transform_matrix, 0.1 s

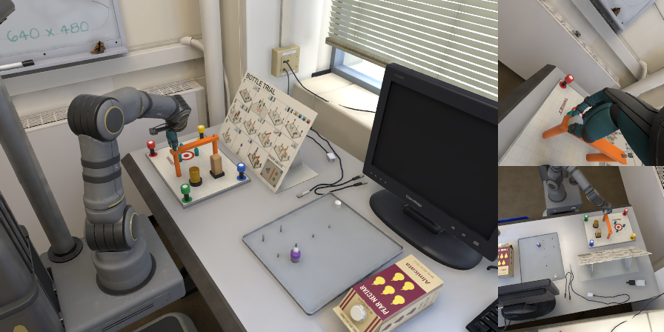R 342 324 876, 0 0 -100, 20 98 0, 10, tips 13 26 104, 20 50 105, 2 48 105. Base. Camera 18 -670 1541, 43 68 -60, 84 -54 -1
matrix: -0.979 0.203 -0.001 0.342 0.203 0.979 -0.001 0.324 0.001 -0.001 -1.000 0.876; gripper: 0.010; thumb: 0.013 0.026 0.104; index: 0.020 0.050 0.105; middle: 0.002 0.048 0.105
base: 0.000 0.000 0.000

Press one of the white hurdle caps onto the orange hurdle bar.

matrix: -0.979 0.204 0.000 0.342 0.204 0.979 -0.001 0.324 0.000 0.000 -1.000 0.876; gripper: 0.011; thumb: 0.013 0.027 0.104; index: 0.020 0.051 0.105; middle: 0.000 0.050 0.104
